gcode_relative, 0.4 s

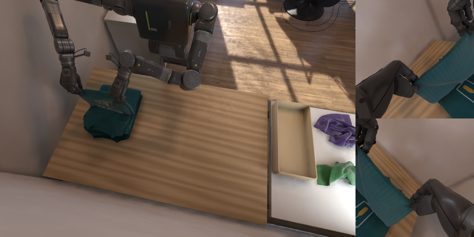R 466 -341 260, 14 4 -99, 96 23 14, 0, tips 16 36 125, 20 52 126, 3 51 126, -13 47 122, -28 49 109. L 464 -124 259, 14 -4 -99, -95 26 -15, 3, tips 17 -33 125, 22 -52 126, 5 -52 127, -13 -47 122, -27 -49 110. Base. Camera 840 287 1070, -39 -11 -92, -24 97 -1

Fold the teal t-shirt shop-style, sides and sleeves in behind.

T1 G91 G1 X41.9 Y1.1 Z46.1 A-0.2 B0.1 C0.2 S0.0
T2 G91 G1 X40.5 Y0.9 Z46.0 A0.2 B0.3 C-1.1 S0.0
